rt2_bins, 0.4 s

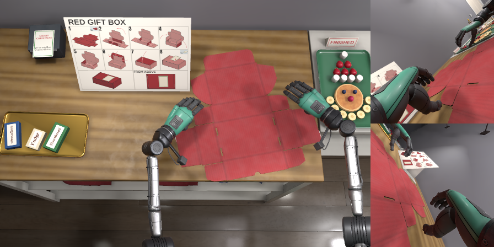R 762 -198 925, 65 27 -71, 36 71 60, 55, tips 15 12 124, 21 82 125, 4 83 125, -12 83 122, -28 85 109. L 711 163 916, 48 -42 -77, -57 52 -64, 55, tips 15 -13 124, 21 -82 125, 4 -83 125, -12 -83 122, -27 -85 109. Base. Camera 268 220 2164, 31 -2 -95, -4 -100 0

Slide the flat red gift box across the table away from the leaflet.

0 130 128 110 128 128 128 109 128 128 128 128 128 128 128 128 128 128 128 128 128 128 128 130 129 110 128 128 128 106 128 128 128 128 128 128 128 128 128 128 128 128 128 128 128 128 128 128
